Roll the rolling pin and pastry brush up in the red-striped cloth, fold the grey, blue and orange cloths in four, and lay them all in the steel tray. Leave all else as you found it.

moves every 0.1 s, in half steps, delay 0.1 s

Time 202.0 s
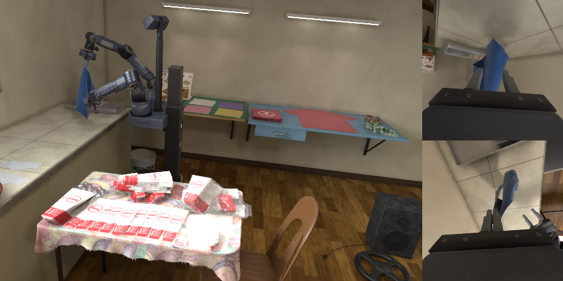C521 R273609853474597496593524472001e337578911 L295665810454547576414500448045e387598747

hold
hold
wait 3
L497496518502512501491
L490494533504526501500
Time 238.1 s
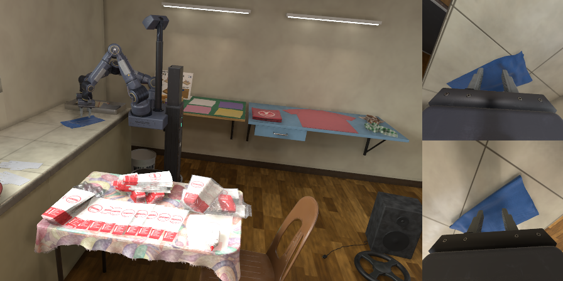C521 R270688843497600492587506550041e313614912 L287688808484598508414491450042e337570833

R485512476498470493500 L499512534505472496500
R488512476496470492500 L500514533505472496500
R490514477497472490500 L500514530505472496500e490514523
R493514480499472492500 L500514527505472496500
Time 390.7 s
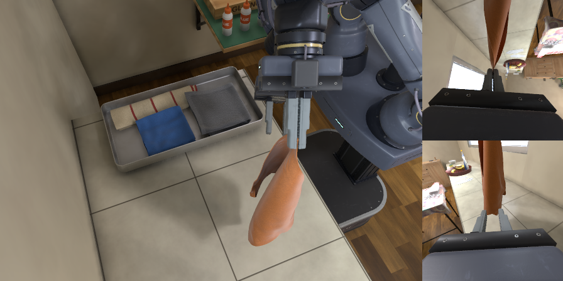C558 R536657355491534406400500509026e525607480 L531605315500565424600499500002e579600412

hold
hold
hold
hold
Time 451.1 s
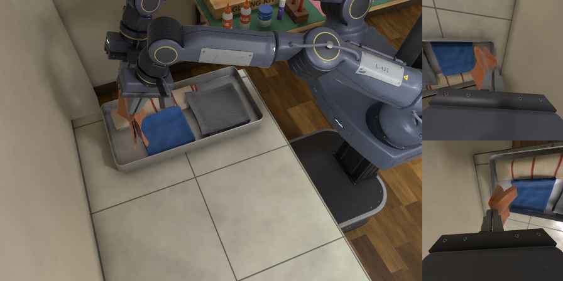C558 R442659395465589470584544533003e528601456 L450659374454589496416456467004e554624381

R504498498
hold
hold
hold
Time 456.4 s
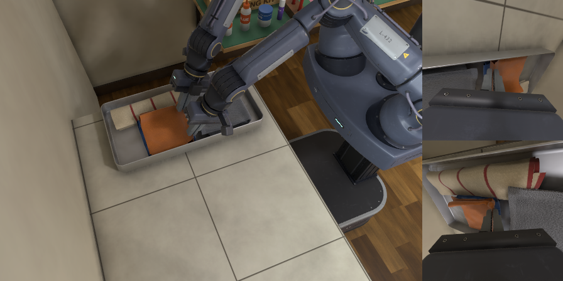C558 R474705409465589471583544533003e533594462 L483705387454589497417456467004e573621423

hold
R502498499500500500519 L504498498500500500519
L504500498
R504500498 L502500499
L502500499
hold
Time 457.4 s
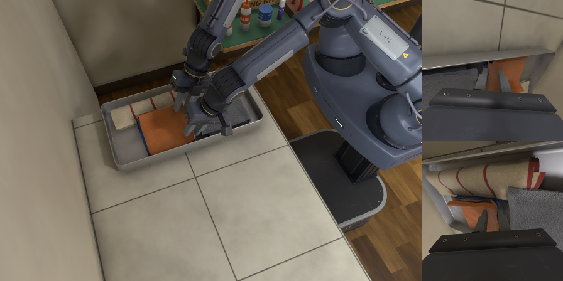C558 R474706409465589471584544533022e533594462 L483706387455589497416456467023e573621423

R511494504 L511494504
R512490503500502500500 L511490504
R513484505 L513484505499500498500
R513476505502500499500 L515476504501500497500
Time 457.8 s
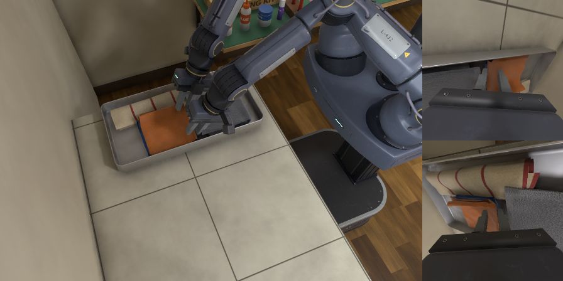C558 R476704410465589471584544533022e535592462 L484704388455589497416456467023e575620424

R513468505 L513468505
R513460505501500497500 L512460503501500497500
R516452506502500495500 L515452504502500495500
R516442506503500492500 L516442506502500495500
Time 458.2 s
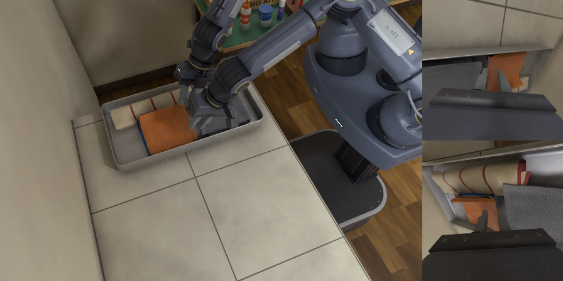C558 R479697411466590472584542533022e539588467 L487697390457590498415458467023e578615425

R515430504503500492500 L514430507502500495500
R511442504 L511442504502500495500
R507470501 L506470499
hold
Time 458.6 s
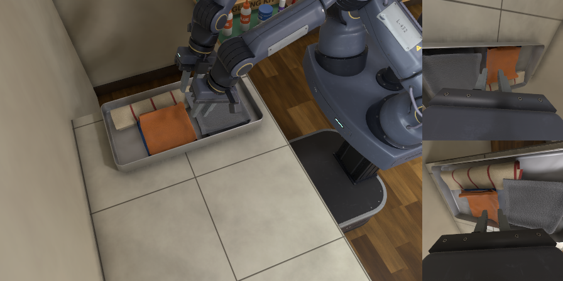C558 R481685413470592473586538534022e544584472 L490685391460592499414462467023e581610424

hold
R501498497
hold
L502498499
L500498500
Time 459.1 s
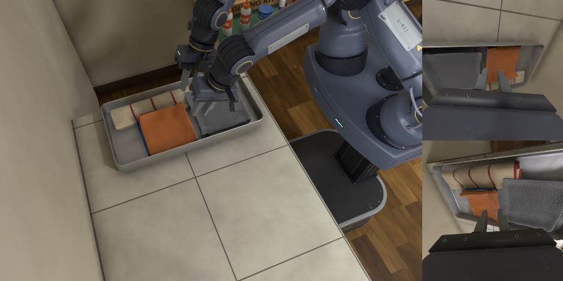C558 R481685412470592473586538534022e544584471 L489685391460592499414462467023e581610424

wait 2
L502498499
hold
R504494500502500499540 L504494498502500499540
R512470503503500497540 L515470491502498495540
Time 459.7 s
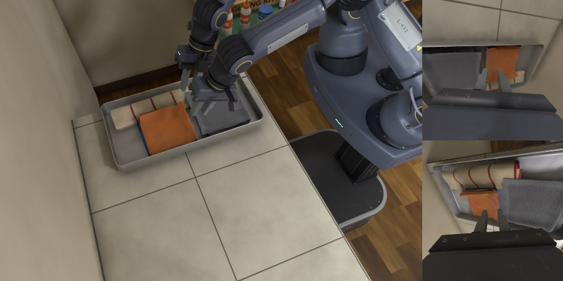C558 R481685412470592474586537534022e544584471 L489685391461592500413463466023e581610424

R522442505504500494540 L532442483501498493540
R528432509505500491540 L542432481501500493540
R531434510505500491540 L545434477502500490540
R529438511505500491537 L544438471502500490527
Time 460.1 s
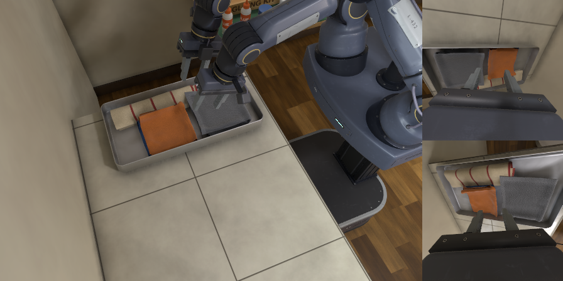C558 R486671414476594477588531535058e551579475 L497671387466594501412469465063e585602422

R531442510505500491500 L547442469502498490500
R534444511507500492500 L550444466502498490500
R534446511507500492500 L554448464500500491500
R536446512506502493500 L558448458500500491500e520472486
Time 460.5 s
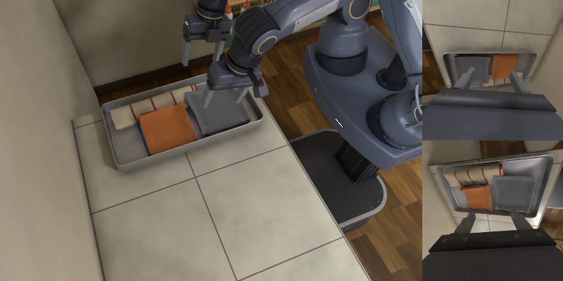C558 R493659417482596481590524536080e558576478 L507659380473596501410475464080e591594418

R539450513506502493500 L560450454499500489500
R539454513507500492500 L563452451499498489500
R539456513507500492500 L567454445499498489500
R542456516507500492500 L572458440502500490500
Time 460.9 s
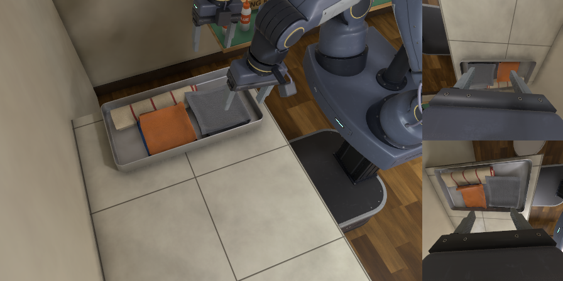C558 R501649420487598486591518536080e564573481 L521649369480598501409482463080e596588414

R542462514506500493500 L568464446500500491500
R528476507505500496500 L545476464499500494500
R510492502 L516492488
hold
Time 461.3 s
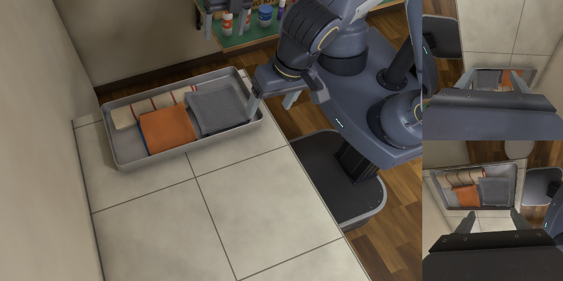C558 R506644422490599489592514537080e568572482 L530644362484599502408486464080e599584411

hold
hold
hold
hold
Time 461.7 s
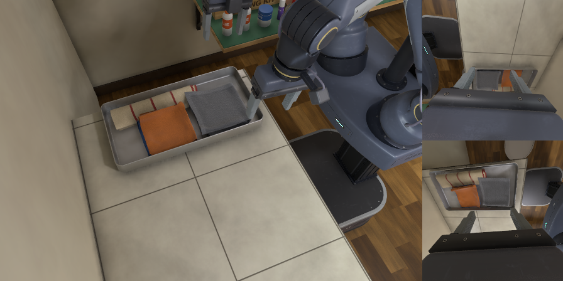C558 R506644422490599489592513537080e567572482 L530644362485599501408486464080e599584411

hold
hold
hold
hold
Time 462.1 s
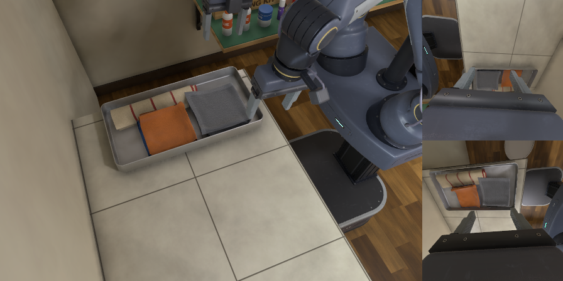C558 R506644422490599489592513537080e567572482 L530644362485599501408486464080e599584411

L504498498
done
